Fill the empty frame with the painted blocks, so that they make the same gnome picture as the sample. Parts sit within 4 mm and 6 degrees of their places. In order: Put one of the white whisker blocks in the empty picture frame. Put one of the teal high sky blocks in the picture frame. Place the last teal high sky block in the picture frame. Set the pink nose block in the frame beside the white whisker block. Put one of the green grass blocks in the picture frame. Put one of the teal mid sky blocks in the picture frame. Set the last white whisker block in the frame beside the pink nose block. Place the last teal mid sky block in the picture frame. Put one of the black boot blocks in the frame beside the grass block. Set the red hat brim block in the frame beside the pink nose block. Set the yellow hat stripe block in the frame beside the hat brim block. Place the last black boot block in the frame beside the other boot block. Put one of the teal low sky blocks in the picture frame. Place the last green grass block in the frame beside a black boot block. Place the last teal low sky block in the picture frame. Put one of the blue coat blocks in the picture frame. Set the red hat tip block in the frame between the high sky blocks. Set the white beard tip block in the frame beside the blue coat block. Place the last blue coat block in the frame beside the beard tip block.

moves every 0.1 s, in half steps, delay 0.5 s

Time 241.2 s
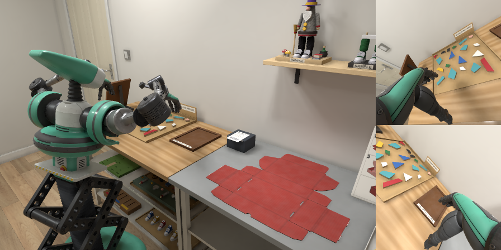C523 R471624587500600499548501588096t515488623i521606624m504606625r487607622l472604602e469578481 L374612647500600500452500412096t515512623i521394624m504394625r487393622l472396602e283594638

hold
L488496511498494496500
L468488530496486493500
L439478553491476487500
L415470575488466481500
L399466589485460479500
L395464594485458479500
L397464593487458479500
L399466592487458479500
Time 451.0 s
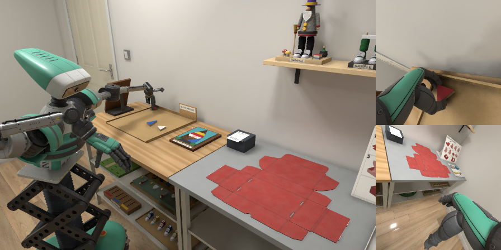C523 R429624461499600500600501492096t515488623i521606624m504606625r487607622l472604602e332578420 L427672758500600500504500400037t515479624i524427625m506428625r490460566l479461559e378613665

L510466466500474500500t501490498r500499497l500500498
L518472442502458499500
L522476424502444499500
L525482413502438499500t501489498m500502500r500499498l500499498
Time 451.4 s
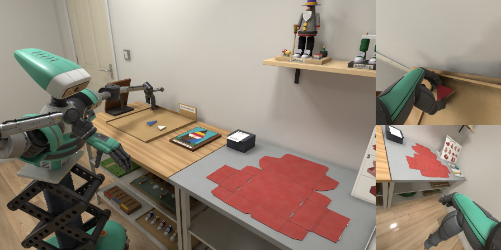C523 R429623461499600500600501492096t515488623i521606624m504606625r487607622l472604602e332578420 L428670758499600500504500400034t515478624i524428626m506430625r490460562l479461555e378613665

L528486410500436500500
L527492408498436501500
L527496408498434501500r500499499l500499499
L527502408499436503500
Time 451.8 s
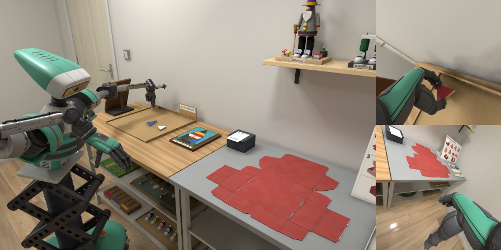C523 R429623461499600500600501492096t515488623i521606624m504606625r487607622l472604602e332578420 L430664751500600500524500403033t515478624i524428625m506431625r490459559l479460553e375610666

L526508410499438503500e555506476
L521512422498448501500r499499499l500499500e544504480
L515512445500464500500
L508510467498480501500
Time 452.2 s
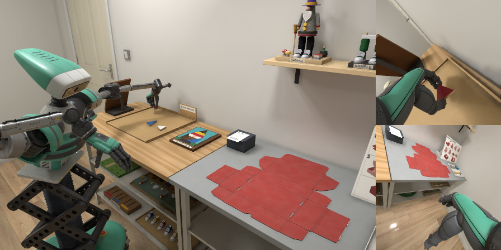C523 R429624461499600500600501492096t515488623i521606624m504606625r487607622l472604602e332578420 L435661733500600500563500422033t515478624i524428625m506431625r490459557l478459551e378610665

L502508486498490501500
hold
hold
hold
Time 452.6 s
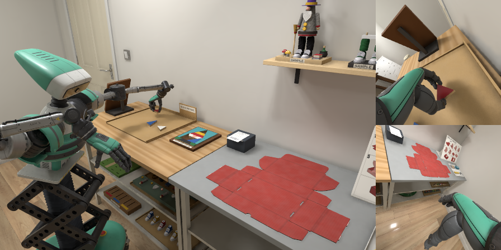C523 R430623461499600500600501492096t515488623i521606624m504606625r487607622l472604602e332578420 L440663716500600500589500454033t515478624i524428625m506431625r490457556l478458551e389612661

hold
B502498500
B507494500
B512490500
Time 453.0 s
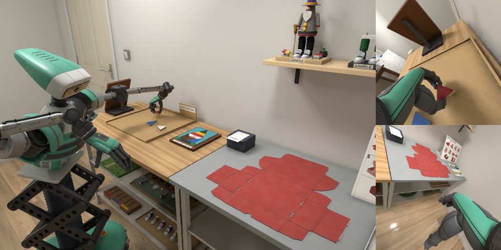C523 R429624461499600500600501492096t515488623i521606624m504606625r487607622l472604602e332578420 L440664714499600499591500458033t515478624i524428625m506431625r489457556l478458551e391613660

B518485500
L504498496 B522481500
B527477499
B531474499
B535471499
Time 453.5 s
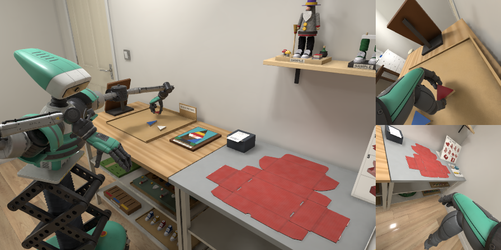C523 R430623460499600499600501492096t515488623i521606624m504606625r487607622l472604602e333578419 L441664713500600499591500458033t515478624i524428625m506431625r489457556l478458551e392613659

B538468500
B541465500
B544463499
B545462499
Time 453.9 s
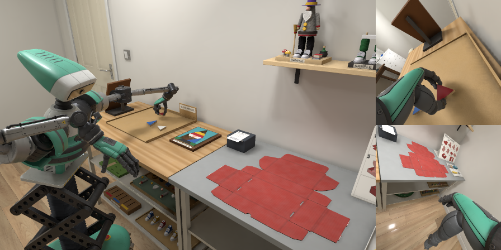C523 R441623450499600500600501492096t515488623i521606624m504606625r487607622l472604602e343578409 L452664702500600499591500458033t515478624i524428625m506431625r489457556l478458551e403613649

B546461499
B547460500
B548460499
B547461499
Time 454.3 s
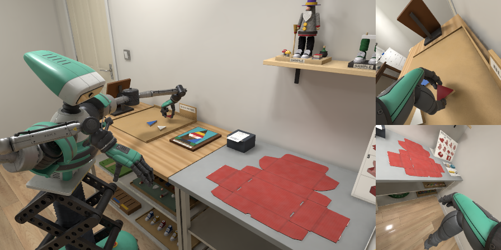C523 R454623437499600500600501492096t515488623i521606624m504606625r487607622l472604602e354578398 L465664689499600499591500458033t515478624i524428625m506431625r489457556l478458551e414613638

B545462499
B543464500
B541466500
B538468499
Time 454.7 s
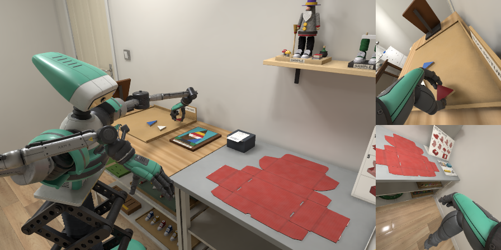C523 R471623419499600500600501491096t515488623i521606624m504606625r487607622l472604602e371578381 L483664671499600499591500458033t515478624i524428625m506431625r489457556l478458551e431613620

B535470499
B531474499
B527478500
B522481500
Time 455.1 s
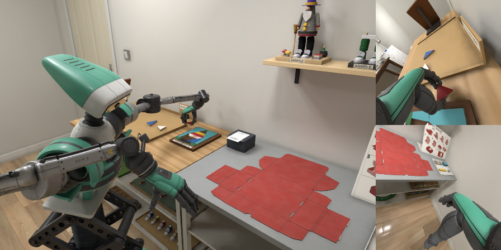C523 R488624402499600500600501491096t515488623i521606624m504606625r487607622l472604602e388578364 L501664654499600500591500457033t515478624i524428625m506431625r489457556l478458551e449613603

B517485500
B512490500
B507495500
hold
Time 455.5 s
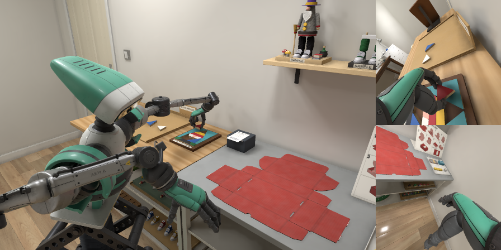C523 R502624388499600500600501491096t515488623i521606624m504606625r487607622l472604602e403578348 L515664640499600500590501457033t515478624i524428625m506431625r489457556l478458551e465613588

hold
Li498509499
hold
hold
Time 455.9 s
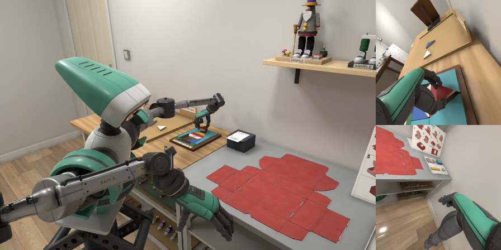C523 R507624383499600500600501491096t515488623i521606624m504606625r487607622l472604602e408578343 L520664635499600500590501457033t515478624i524428625m506431625r489457556l478458551e469613583

hold
hold
hold
L500500500
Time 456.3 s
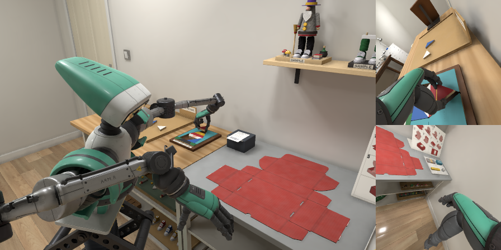C523 R507623383499600500600501491096t515488623i521606624m504606625r487607622l472604602e409578343 L520664636499600499590500457033t515478624i524428626m506431625r489457556l478458551e470613583

L502504504501496497500
L502508504
L502512504501496497500
L502512499
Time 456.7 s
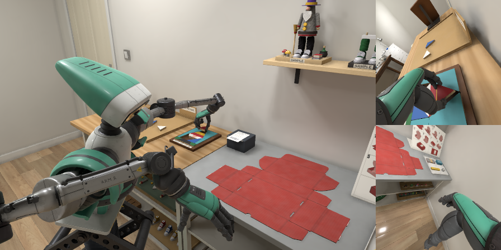C523 R507624383499600500600501491096t515488623i521606624m504606625r487607622l472604602e409578343 L520664635499600499590500457033t515478624i524428626m506431625r489457556l478458551e470613583

L500512500
L500510500
L498508501
L500506500
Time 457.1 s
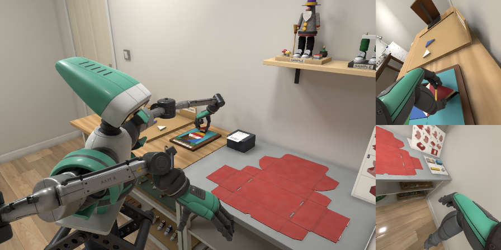C523 R507624383499600500600501491096t515488623i521606624m504606625r487607622l472604602e409578343 L520665636500600500591499459033t515478624i524428626m506431625r489457556l478458551e470613582

L498504501
L500502500
hold
hold
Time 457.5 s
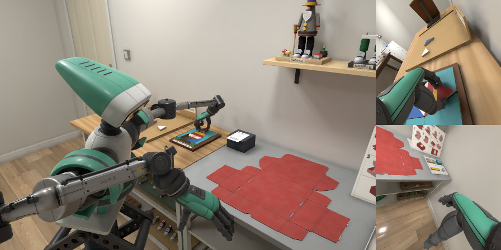C523 R507623383499600500600501491096t515488623i521606624m504606625r487607622l472604602e409578343 L520668636501600500591499460033t515478624i524428626m506431625r489457556l478458551e471614582

Lt500494499i499505499m501501500
Lt500499500i500501500m500501500
L500498500t500501500i500499500m500499500
Lt500501500i500498500m500498500
Lt500502500i500498500m500497500
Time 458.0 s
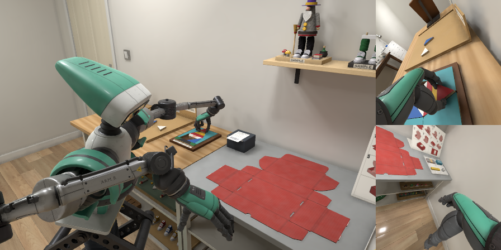C523 R507623383499600500600501491096t515488623i521606624m504606625r487607622l472604602e409578343 L520669636501600500592499460033t515478624i524428626m506431625r489457556l478458551e471614582

Lt500503500i500498500m500497500
Lt500507500i499493500m500491500r500501502l501501502
Lt500507500i500493499m500491500r500501504l500501503
Lr501503505l501502505
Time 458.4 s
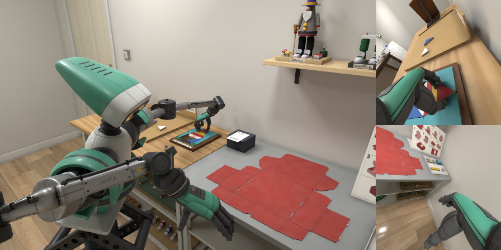C523 R507623383499600500600501491096t515488623i521606624m504606625r487607622l472604602e409578343 L520668636501600500591499460036t515479624i524427626m506430625r489457556l478458551e471614582

Lr500501506l500501503
Lr500500504l501502504
Lr500500504
Ll501501503
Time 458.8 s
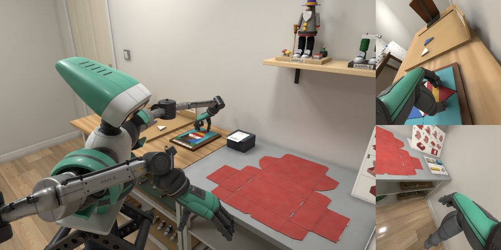C523 R507623383499600500600501491096t515488623i521606624m504606625r487607622l472604602e409578343 L520668636501600500592499460050t515485624i524420626m506421625r490458558l478459553e471614582

Lr500500502
Lr500500501
hold
hold
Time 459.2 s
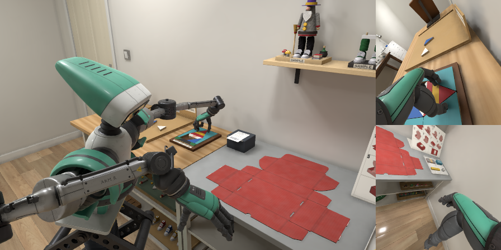C523 R507623383499600500600501491096t515488623i521606624m504606625r487607622l472604602e409578343 L520668636501600500591499460054t515488624i524418625m506419625r490459563l478461557e471614582

L500478500t500501500m500499500
L497458499500502500500
L493456499501512497500
L485472497500526496500
L461486481499536498500
L441496463498542501500
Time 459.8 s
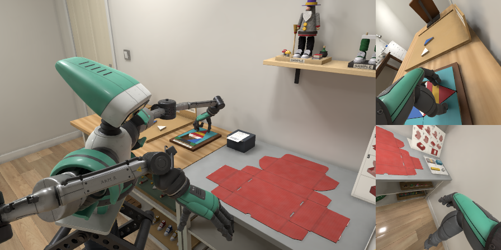C523 R507624383499600500600501491096t515488623i521606624m504606625r487607622l472604602e409578343 L520667636501600500591499460054t515488624i524418625m506419625r490460566l479461559e471614582

L425500444504536507500
L416500431510522515500
L426502434514512520500
L448506455514506520500
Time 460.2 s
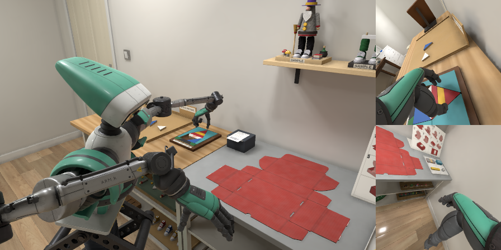C523 R507624383499600500600501491096t515488623i521606624m504606625r487607622l472604602e409578343 L518661636503600500586498449055t515488624i524418625m506418625r490460566l479461559e464612585

L473508478510502515500
hold
L499502498499500503500
hold
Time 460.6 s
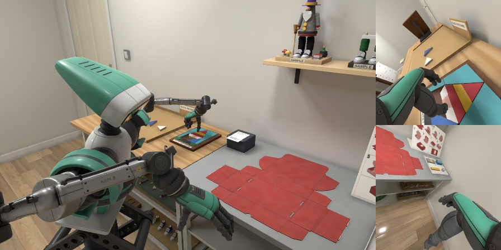C523 R507623383499600500600501491096t515488623i521606624m504606625r487607622l472604602e409578343 L501661623495600507573508432055t515488624i524418625m506418625r490460566l479461559e439605591

hold
L500516500
L498532501
L498536501
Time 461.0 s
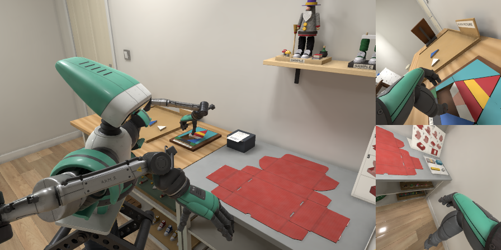C523 R507624383499600500600501491096t515488623i521606624m504606625r487607622l472604602e409578343 L497662620489599512571516432055t515488624i524418625m506418625r490460566l479461559e438605591

L500528500
L499516498
L499510498
L501504497
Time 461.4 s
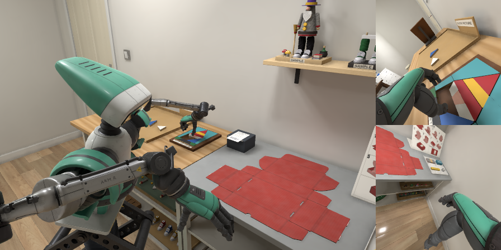C523 R507623383499600500600501491096t515488623i521606624m504606625r487607622l472604602e409578343 L497664620489599511571516431055t515488624i524418625m506418625r490460566l479461559e438605591

L503502496
L501498497
L499494498
L498478501
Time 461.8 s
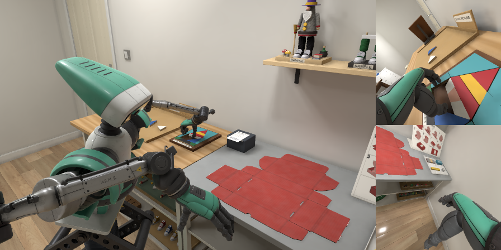C523 R507623383499600500600501491096t515488623i521606624m504606625r487607622l472604602e409578343 L497669620489599511571516432055t515488624i524418625m506418625r490460566l479461559e439606591

L499466503
L499472503
hold
L500498500
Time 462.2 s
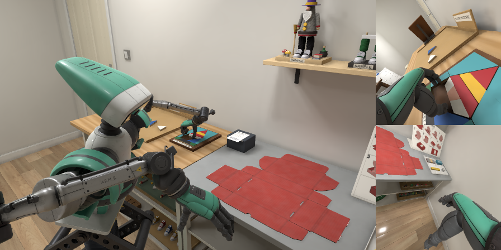C523 R507623383499600500600501491096t515488623i521606624m504606625r487607622l472604602e409578343 L498670619489599511571516432055t515488624i524418625m506418625r490460566l479461559e440606591

hold
hold
L481490516499500498500t500503500i500497500m500497500
L460482536496498497500
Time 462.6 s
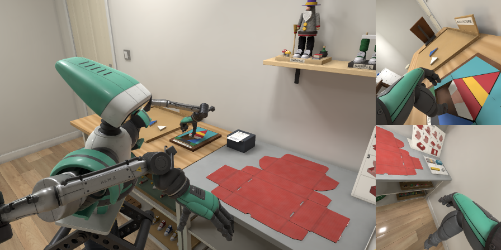C523 R507623383499600500600501491096t515488623i521606624m504606625r487607622l472604602e409578343 L497665620489599511571516432055t515488624i524418625m506418625r490460566l479461559e438605591

L431478562496496496500
L413480580495496494500e422480492
L400486591494496492500
L399494592492494493500
L399502589493494495500
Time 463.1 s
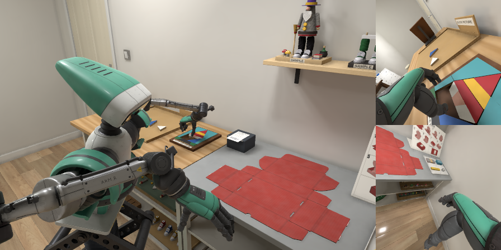C523 R507624383499600500600501491096t515488623i521606624m504606625r487607622l472604602e409578343 L494663623489599510572515432059t515490624i524416625m506416625r490460566l479461559e435603591

L401508588495496494500
L405512586496496493500
L412516578496496493500
L435516558
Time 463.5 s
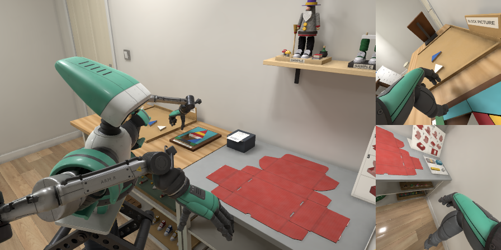C523 R507623383499600500600501491096t515488623i521606624m504606625r487607622l472604602e409578343 L476661640494600505574508433061t515491624i524415625m506415625r490460566l479461559e420599589

L460514536499498498500
L484508517
L496504506500500500500
hold
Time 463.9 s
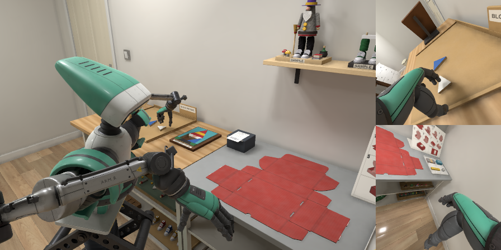C523 R507624383499600500600501491096t515488623i521606624m504606625r487607622l472604602e409578343 L459663655498600501576502435061t515491624i524415625m506415625r490460566l479461559e414597587

hold
hold
hold
hold
